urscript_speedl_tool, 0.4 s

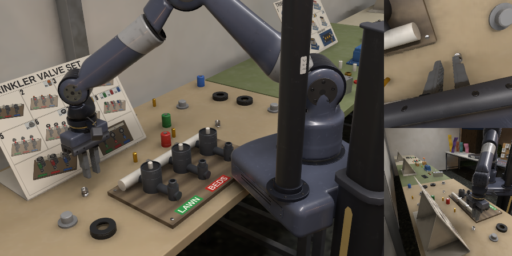R -280 574 944, 1 100 0, -62 1 -78, 18. Base. Camera 646, -2 44 90, 100 5 0

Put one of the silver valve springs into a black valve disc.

speedl(in_tool([-0.036, 0.030, 0.051, -0.01, -0.01, 0.00]), a=5)
rq_move(172)
set_base([0.000, 0.000, 0.000])
